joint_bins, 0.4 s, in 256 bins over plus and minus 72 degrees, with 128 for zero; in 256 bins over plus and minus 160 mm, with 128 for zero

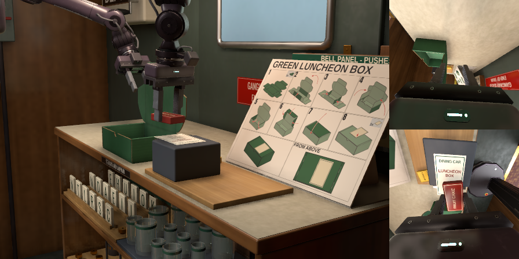R joints 95 53 -113 104 -67 3 42, 455 -231 991, -1 10 -99, -99 -14 0, 43. L joints 85 43 -109 63 -48 47 31, 593 205 1014, 0 -70 -72, 100 0 0, 43. Torso joints 859. Base. Camera -71 -1217 1161, 51 84 -18, 85 -52 0

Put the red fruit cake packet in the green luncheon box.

119 103 135 122 128 122 154 95 129 129 128 129 127 128 128 101 125 128 128 128
